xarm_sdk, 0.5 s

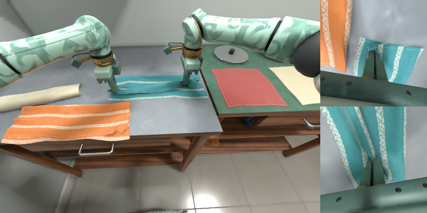R 651 -137 813, -1 0 -100, 100 0 -1, 2. L 619 163 814, -1 1 -100, 100 -1 -1, 2. Base. Head -3 52. Camera 231 -4 1177, 61 -3 -79, -5 -100 0
right.set_servo_cartesian([650.7, -137.4, 813.1, -179.4, 0.1, 89.9])
right.set_gripper_position(19)
left.set_servo_cartesian([619.3, 163.3, 813.7, -179.5, -0.3, 89.4])
left.set_gripper_position(14)
base.move(0.0, 0.0, 0.0)
head.move(-3.0, 52.0)

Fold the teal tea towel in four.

right.set_servo_cartesian([616.9, -136.7, 807.6, -179.4, 0.1, 89.9])
right.set_gripper_position(24)
left.set_servo_cartesian([599.9, 164.4, 805.4, -179.5, -0.3, 89.4])
left.set_gripper_position(23)
